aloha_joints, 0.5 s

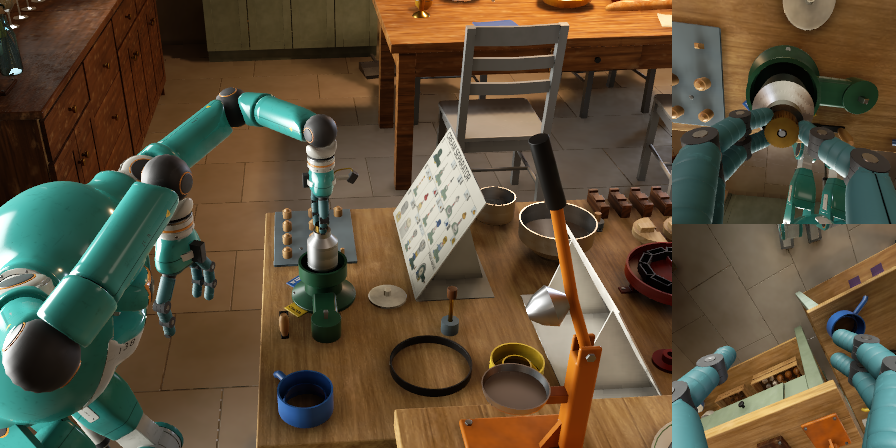R joints 130 81 -55 118 128 -111 -3, 357 -203 1113, 0 1 -100, 17 99 1, 86, tips 0 -53 145, 12 51 147, -12 51 147. L joints 91 98 -54 111 -76 95 -33, 449 371 943, -1 1 -100, 32 -95 -1, 19, tips 0 19 145, 12 -17 146, -12 -18 146. Torso joints 387. Base. Camera 808 -1148 1871, -18 84 -51, 98 20 -2
[1.596, 1.708, -0.934, 1.931, -1.330, 1.656, -0.579, 0.15, 0.000, 0.019, 0.145, 0.012, -0.017, 0.146, -0.012, -0.018, 0.146, 2.266, 1.413, -0.963, 2.056, 2.234, -1.940, -0.049, 0.68, 0.000, -0.053, 0.145, 0.012, 0.051, 0.147, -0.012, 0.051, 0.147, 0.387, 0.000, 0.000, 0.000]

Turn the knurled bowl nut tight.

[1.588, 1.708, -0.921, 1.939, -1.331, 1.658, -0.738, 0.03, 0.000, -0.008, 0.131, 0.012, 0.005, 0.136, -0.012, 0.005, 0.136, 2.266, 1.414, -0.963, 2.057, 2.235, -1.940, -0.050, 0.69, 0.000, -0.052, 0.145, 0.012, 0.052, 0.147, -0.012, 0.051, 0.147, 0.387, 0.000, 0.000, 0.000]
